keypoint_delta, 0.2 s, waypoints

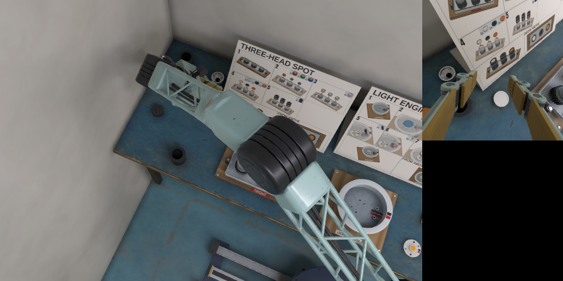R 36 1269 586, 54 83 15, 30 -2 -95, 70. Base. Camera 1412, 1 95 32, 100 -1 0

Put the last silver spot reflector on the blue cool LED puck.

R488498598485519476444523468 B500500500
